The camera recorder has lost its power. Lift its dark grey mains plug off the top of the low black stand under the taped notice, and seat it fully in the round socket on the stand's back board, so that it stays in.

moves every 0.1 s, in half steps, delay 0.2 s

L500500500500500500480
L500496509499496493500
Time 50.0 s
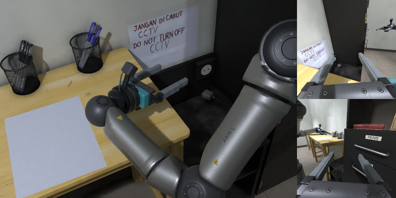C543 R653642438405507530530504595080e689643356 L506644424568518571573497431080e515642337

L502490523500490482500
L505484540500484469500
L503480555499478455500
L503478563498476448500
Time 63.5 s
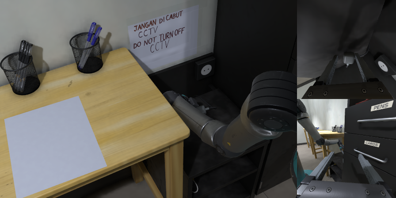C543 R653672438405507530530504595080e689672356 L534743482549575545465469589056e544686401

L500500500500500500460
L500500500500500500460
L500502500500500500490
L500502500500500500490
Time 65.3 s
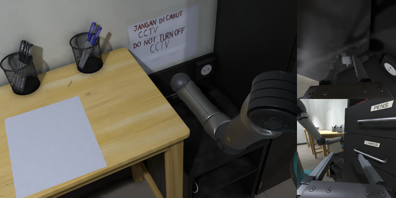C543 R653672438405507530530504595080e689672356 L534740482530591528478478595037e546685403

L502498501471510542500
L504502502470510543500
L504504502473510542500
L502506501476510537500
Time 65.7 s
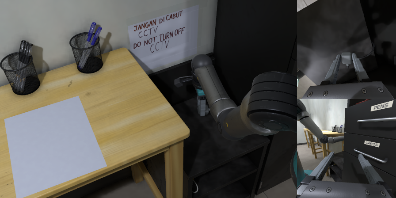C543 R653672438405507530530504595080e689672356 L534739482500600505490495599037e547681411

L502508501478508532500
L502508501484506523500
L503508499490504517500
L503512499
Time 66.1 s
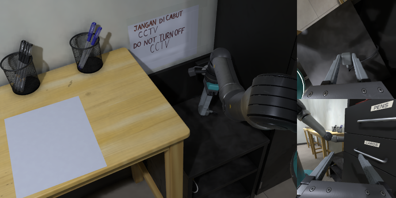C543 R653672438405507530530504595080e689672356 L534739482473596488496511599035e552673422

L503512499498500504500
hold
L502506501500500500490
hold
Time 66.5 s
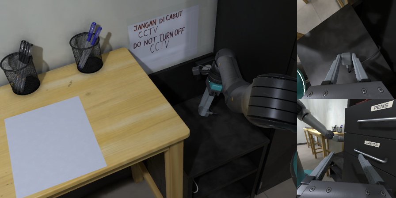C543 R653672438405507530530504595080e689672356 L534741482467593485496515599035e554669426

L503506499
hold
hold
L503506499501500498509
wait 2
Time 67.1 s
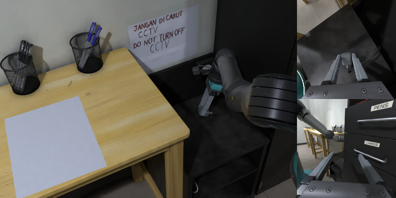C543 R653672438405507530530504595080e689672356 L534741482467593485497515599035e554668426

hold
L504506497500500496500
L506508496503500493500
L506510496506500487500
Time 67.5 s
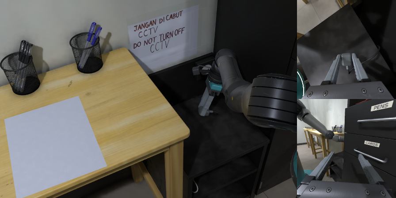C543 R653672438405507530530504595080e689672356 L534741482467593485496515599036e554668426

L507512495508500484500
L507514495510500480500
L508516493510500478500
L508518493510500478500e496524471
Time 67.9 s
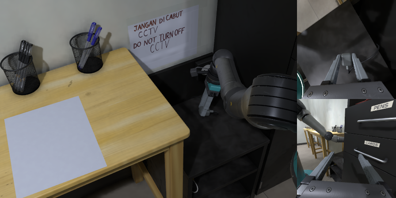C543 R653672438405507530530504595080e689672356 L534741482473596489497510599036e552672422

L505516494509502482509e498520477
L505514494505502485500
L505514494503500488500
hold
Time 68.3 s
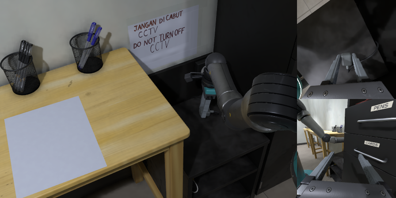C543 R653672438405507530530504595080e689672356 L535742482486599498498502600036e551677417

hold
hold
L500488500505508507490
L497470505509516518500
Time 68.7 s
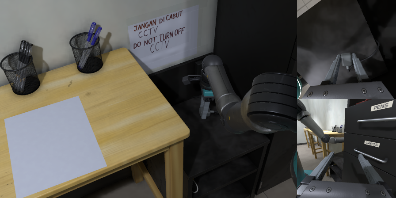C543 R653672438405507530530504595080e689672356 L535743482490600500498500600036e550678415

L498456514516522527500
L499456521522526533500
L501464529524528534500
L502474537524528534500
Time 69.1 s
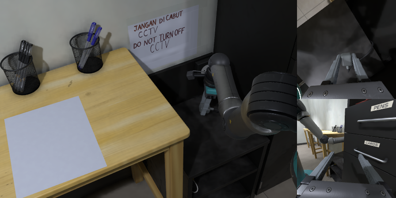C543 R653672438405507530530504595080e689672356 L535738483478597508509494599035e551681411

L503482544526528534500
L503488544526528534500
L507488541526528534500
L509488537524530534500
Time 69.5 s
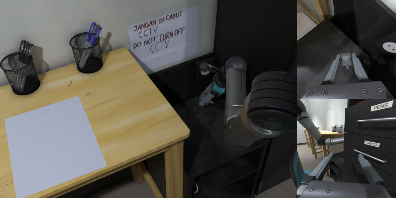C543 R653672438405507530530504595080e689672356 L535732491458585532533482593035e550684406

L508486535524530534500
L505484531526528534500
L508484530526528534500
L512486530523528535500
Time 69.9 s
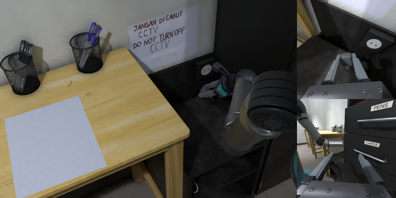C543 R653672438405507530530504595080e689672356 L537729500448565556558478579035e548686402

L519490534522530537500
L525492536520530536500
L527490535517526535500
L528490534512522530500
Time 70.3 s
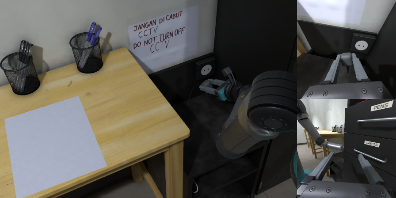C543 R653672438405507530530504595080e689672356 L540726507449539577579485560035e545686401

L525490527508516524500
L519490520507510519500
L510494511504506511500
hold
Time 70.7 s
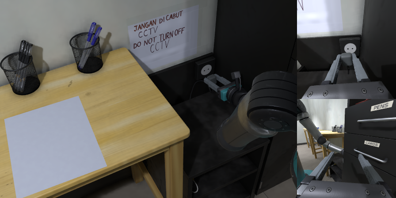C543 R653672438405507530530504595080e689672356 L545724514456520588589500545035e547684406

hold
L500500500
L499500502502500501508
L499500506
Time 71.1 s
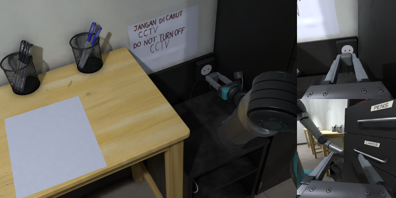C543 R653672438405507530530504595080e689672356 L547724515458517589590503542035e548683407

L498498508
L497498510
L497498512
L498498513502500501500
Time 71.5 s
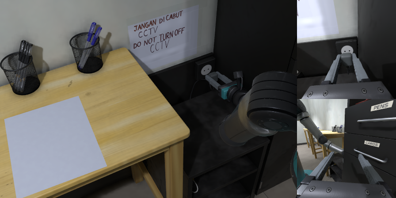C543 R653672438405507530530504595080e689672356 L547724517458516589590503542036e548683408

L499500511
L499500511502500501500
L498498513
L497498512502500501500
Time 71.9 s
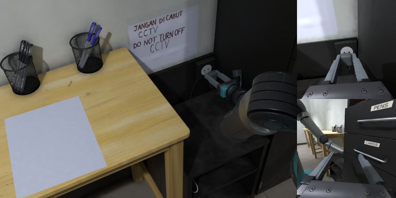C543 R653672438405507530530504595080e689672356 L546723519458516589590503543036e550681411

L495498511
L495500511502500501500
L495500511504500502500
L495500511
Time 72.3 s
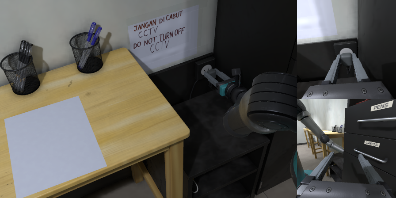C543 R653672438405507530530504595080e689672356 L545723521457515589590503543035e552680413

L493500510
L493502510495500497500
L494502508491500496500
L495500506489500495500
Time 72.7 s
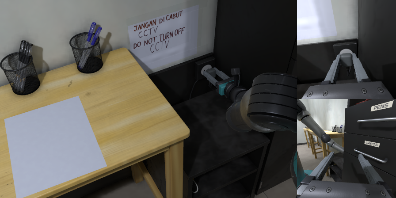C543 R653672438405507530530504595080e689672356 L545724523457514589590503543036e554678416

L495502506487502494500
L495500506489502495500
L495500506493500497500
hold
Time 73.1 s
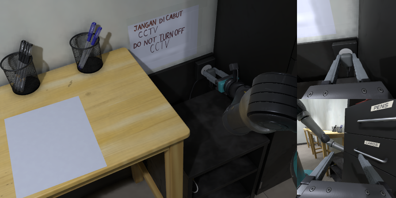C543 R653672438405507530530504595080e689672356 L545724524458524588590503543036e551679414

hold
hold
L496498503502502501490
hold
L498498499503498499500
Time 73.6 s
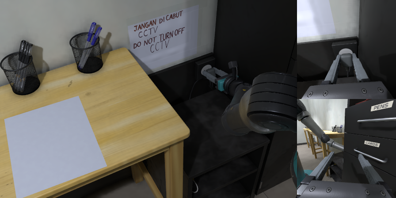C543 R653672438405507530530504595080e689672356 L545724524458527587590503543036e551679414

L498498495505496498500
L501496494508496502500
L503494493513498506500
L502492496514500507500
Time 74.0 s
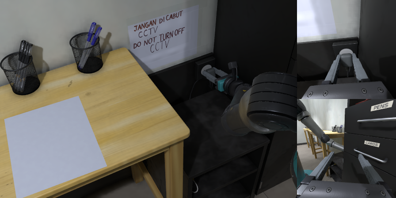C543 R653672438405507530530504595080e689672356 L544724523458525587590501544035e550679414

L499492497514500507500
L500494500513500506500
L502498501509500504500
L500498500
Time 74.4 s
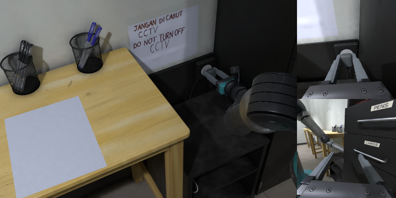C543 R653672438405507530530504595080e689672356 L545723522456515589590501544035e553679415

hold
hold
hold
hold
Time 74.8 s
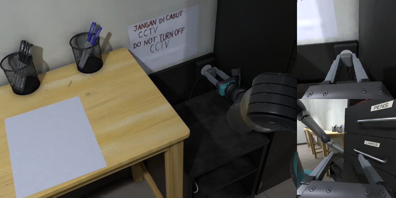C543 R653672438405507530530504595080e689672356 L545722522456510589590501544035e554678416

L496496503
L496494505503502499500
L497496505
L497500507
L496500509
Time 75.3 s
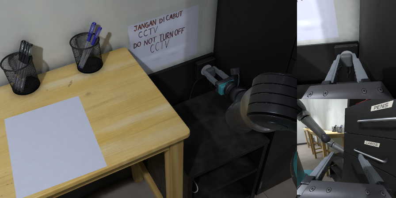C543 R653672438405507530530504595080e689672356 L544722523457510590590500544035e554678416

L496500509
hold
L500500500500500500500
hold
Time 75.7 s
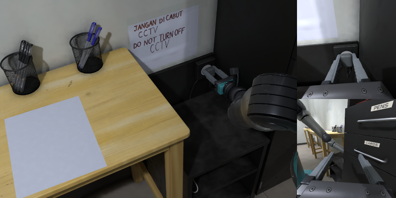C543 R653672438405507530530504595080e689672356 L544722524457510590590501543035e555676418

hold
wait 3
L500500500500500500506
hold
hold
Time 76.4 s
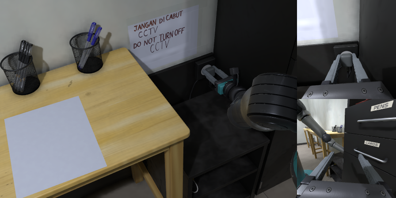C543 R653672438405507530530504595080e689672356 L544722524457510590590500543035e555676418

L500502500
L500504500
L500508500496500498500
L500510500493500497500
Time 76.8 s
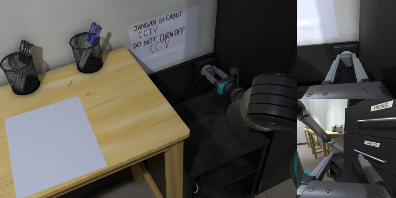C543 R653672438405507530530504595080e689672356 L544722524457510590590500543035e555676418

L499512502489500495500
L499514502487500494500
L498518504488502492500
L497518505486502491500
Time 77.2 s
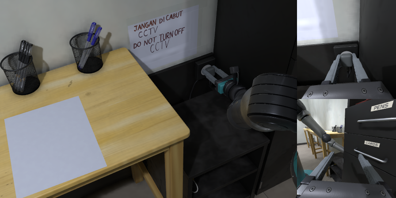C543 R653672437405507530530504595080e689672356 L544722524456513589590501544035e554677417

L499502502502500501500
L500500500507500503506
L499498502502500501500
hold
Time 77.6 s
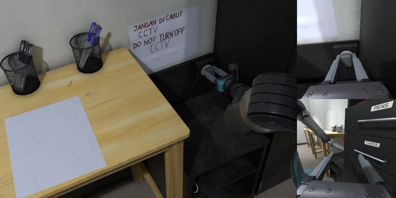C543 R653672438405507530530504595080e689672356 L544722524456517588590501544035e553678416

hold
hold
L499500502502500501508
hold
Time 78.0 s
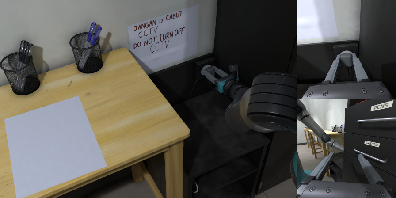C543 R653672438405507530530504595080e689672356 L544722524456516588590500544035e553678416

L500502500504500502500
L501504498508502502500
L502506496
L502508496
